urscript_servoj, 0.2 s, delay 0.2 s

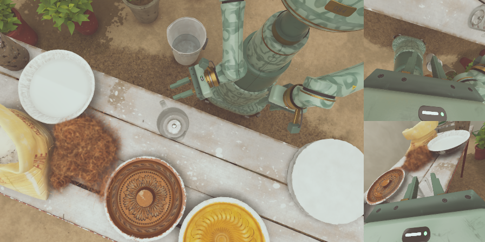R joints 3 6 -33 57 82 86 103, 384 -308 181, 59 -75 -29, -80 -59 -12, 32. L joints 14 6 -49 86 50 -98 80, 320 3 209, 3 -19 -98, 4 -98 19, 36. Torso joints 614. Camera 546 -216 890, -10 -4 -99, -36 93 0
servoj([0.0577, 0.0964, -0.5771, 0.9866, 1.4236, 1.5097, 1.7969]) # right
rq_move(181) # right
servoj([0.2454, 0.0987, -0.8540, 1.5002, 0.8687, -1.7119, 1.3928]) # left
rq_move(172) # left
set_torso([0.614])

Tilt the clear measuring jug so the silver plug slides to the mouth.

servoj([0.0168, 0.1192, -0.6887, 0.9503, 1.4002, 1.4508, 1.8137]) # right
